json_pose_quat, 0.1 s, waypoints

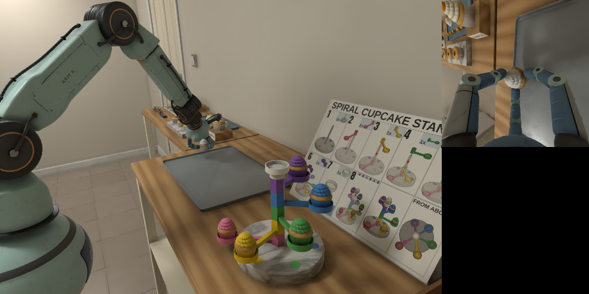R 574 357 945, 39 55 -74, -43 -60 -68, 36, tips 0 -26 146, 23 12 147, -22 13 147. Base. Camera 140 -759 1344, 39 86 -33, 90 -44 -8
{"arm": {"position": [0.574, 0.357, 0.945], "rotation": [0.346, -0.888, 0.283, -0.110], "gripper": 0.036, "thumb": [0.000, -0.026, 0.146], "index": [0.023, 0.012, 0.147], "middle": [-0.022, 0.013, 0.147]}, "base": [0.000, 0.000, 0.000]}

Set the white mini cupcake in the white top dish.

{"arm": {"position": [0.551, 0.223, 0.998], "rotation": [0.333, -0.856, 0.368, -0.143], "gripper": 0.021, "thumb": [0.000, -0.023, 0.145], "index": [0.017, 0.010, 0.145], "middle": [-0.017, 0.010, 0.145]}}
